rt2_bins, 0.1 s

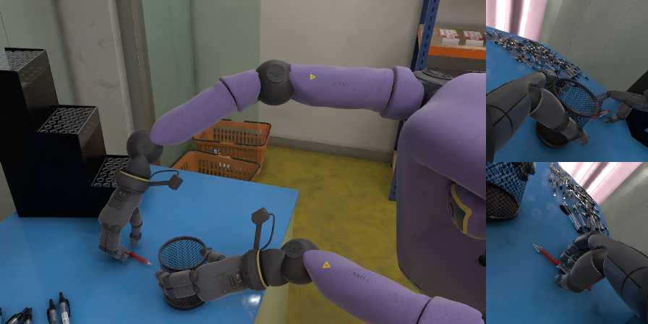R 725 -387 15, 1 0 -100, 86 50 1, 24, tips 17 20 105, 26 60 106, 7 60 106. L 657 -233 65, 29 -87 -40, -95 -32 0, 78, tips 17 8 105, 26 -86 107, 7 -86 107. Camera 824 306 607, -40 -76 -51, -89 46 0

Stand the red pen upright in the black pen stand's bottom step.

0 128 128 128 128 128 128 186 128 130 128 128 127 128 128 125 128 128 128 128 128 128 128 60 128 128 128 128 128 128 128 128 128
